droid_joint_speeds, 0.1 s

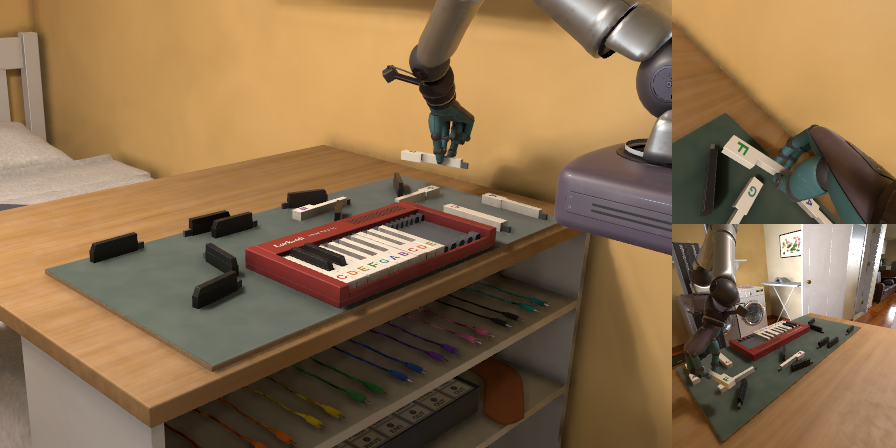R joints -6 59 -31 80 -16 33 84, 614 -238 92, 0 0 -100, 16 -99 0, 8, tips 15 36 124, 24 58 126, 6 59 125, -10 41 57, -22 41 52. Torso joints 728. Base. Camera -355 1107 496, 65 -69 -32, -72 -69 3

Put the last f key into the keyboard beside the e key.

[0.01, -0.47, 0.22, 0.88, -0.57, -1.29, -0.87, 1.00, 0.000, 0.000, 0.000, 0.000, 0.000, 0.000, 0.000, 0.000, 0.000, 0.000, 0.000, 0.000, 0.000, 0.000, 0.000, 0.000, 0.000, 0.000, 0.00]
